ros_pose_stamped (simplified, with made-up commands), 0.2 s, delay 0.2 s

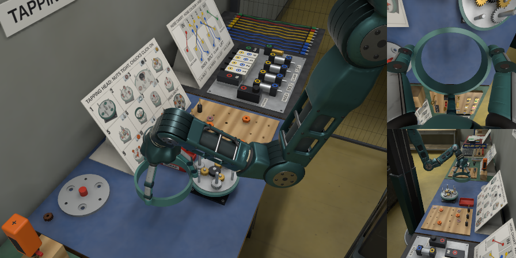R 401 187 147, 0 0 -100, -97 23 0, 148, tips 0 -83 152, 72 41 153, -72 42 152. Base. Camera -31 573 846, 47 -56 -68, -77 -64 -1
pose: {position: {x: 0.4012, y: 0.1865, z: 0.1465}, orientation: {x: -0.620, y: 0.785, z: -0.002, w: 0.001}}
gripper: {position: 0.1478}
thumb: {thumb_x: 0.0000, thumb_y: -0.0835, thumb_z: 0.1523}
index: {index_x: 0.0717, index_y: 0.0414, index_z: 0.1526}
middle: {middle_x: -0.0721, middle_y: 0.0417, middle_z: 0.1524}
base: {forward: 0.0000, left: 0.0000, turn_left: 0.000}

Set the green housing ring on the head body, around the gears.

pose: {position: {x: 0.3709, y: 0.0856, z: 0.1577}, orientation: {x: -0.620, y: 0.785, z: -0.002, w: -0.001}}
gripper: {position: 0.1348}
thumb: {thumb_x: 0.0000, thumb_y: -0.0601, thumb_z: 0.1571}
index: {index_x: 0.0387, index_y: 0.0224, index_z: 0.1586}
middle: {middle_x: -0.0371, middle_y: 0.0236, middle_z: 0.1583}
base: {forward: 0.0001, left: 0.0000, turn_left: 0.000}
